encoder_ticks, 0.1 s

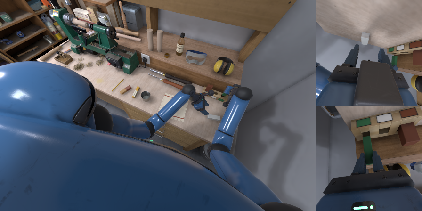R joints -1 23 95 0 -74 -1, 711 -208 302, 70 1 -71, -2 100 0, 23. L joints -24 16 100 33 -85 136, 521 -112 265, 19 -68 -71, 96 27 0, 59. Torso joints 630. Base. Camera 88 30 902, 43 22 -88, 46 -89 0
2042,2314,3134,2053,1206,2041,23,1778,2228,3184,2427,1085,3590,59,630,0,0,2048

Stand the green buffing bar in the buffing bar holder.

2042,2314,3133,2053,1207,2040,0,1778,2228,3184,2427,1085,3590,59,630,0,0,2048
